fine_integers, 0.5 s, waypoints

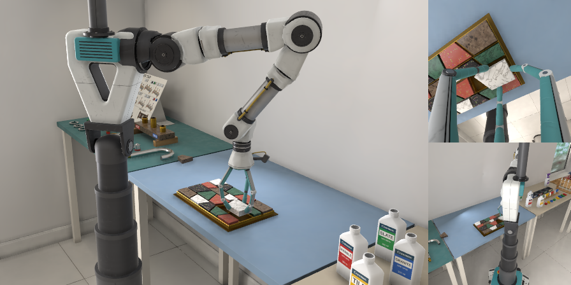R 123 -409 54, 0 0 -100, -98 18 0, 58, tips 0 -35 199, 29 17 199, -32 18 199. Base. Camera -1282 -682 752, 92 24 -31, 25 -97 0
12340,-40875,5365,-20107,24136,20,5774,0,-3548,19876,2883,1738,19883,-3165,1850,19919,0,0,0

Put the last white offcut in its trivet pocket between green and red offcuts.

12479,-40800,5194,-20082,24166,43,4327,0,-2280,19620,1532,959,19583,-1539,591,19517,9,-110,3
